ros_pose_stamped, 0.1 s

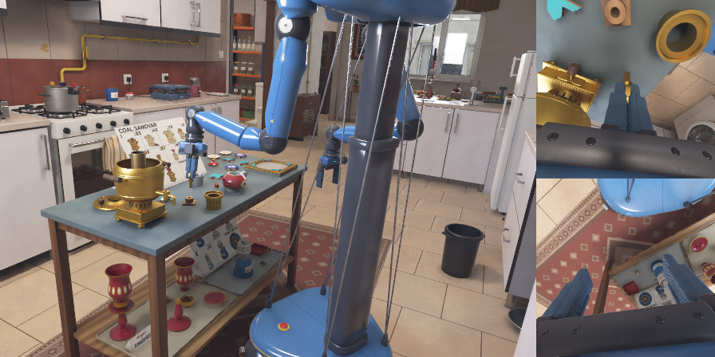R 207 -187 800, 5 0 -100, 0 100 0, 94. L 356 408 890, -15 20 -97, -78 -62 0, 6. Base. Camera -896 1105 1330, 72 -62 -30, -64 -77 5
right_pose: {position: {x: 0.2071, y: -0.1871, z: 0.8002}, orientation: {x: 0.000, y: 1.000, z: -0.001, w: 0.027}}
right_gripper: {position: 0.0940}
left_pose: {position: {x: 0.3558, y: 0.4077, z: 0.8896}, orientation: {x: -0.894, y: 0.430, z: 0.112, w: 0.056}}
left_gripper: {position: 0.0064}
base: {forward: 0.0000, left: 0.0000, turn_left: 0.000}

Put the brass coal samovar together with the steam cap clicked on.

right_pose: {position: {x: 0.2073, y: -0.1872, z: 0.8001}, orientation: {x: 0.000, y: 1.000, z: -0.001, w: 0.027}}
left_pose: {position: {x: 0.3182, y: 0.4360, z: 0.9077}, orientation: {x: -0.878, y: 0.455, z: 0.129, w: 0.067}}
left_gripper: {position: 0.0000}
base: {forward: 0.0000, left: 0.0001, turn_left: 0.000}
